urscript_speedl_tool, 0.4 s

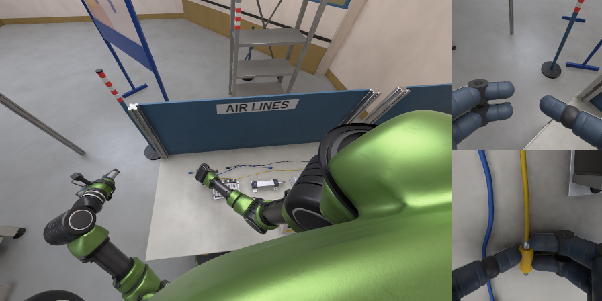R -137 948 394, -7 100 -1, 10 0 -100, 7, tips 0 -13 127, 12 11 129, -12 11 130. L -485 549 222, -63 57 52, 63 0 77, 24, tips 0 21 129, 12 -20 130, -12 -20 130. Base. Camera 949, 0 84 55, 100 0 0

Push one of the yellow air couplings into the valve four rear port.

speedl(in_tool([0.004, 0.024, -0.121, 0.27, 0.33, -0.37]), a=5) # right
rq_move(255) # right
set_thumb([0.000, 0.000, 0.000]) # right
set_index([0.000, 0.000, 0.000]) # right
set_middle([0.000, 0.000, 0.000]) # right
speedl(in_tool([0.000, 0.000, -0.001, 0.00, 0.00, 0.00]), a=5) # left
rq_move(206) # left
set_thumb([0.000, 0.000, 0.000]) # left
set_index([0.000, 0.000, 0.000]) # left
set_middle([0.000, 0.000, 0.000]) # left
set_base([0.000, 0.000, 0.000])
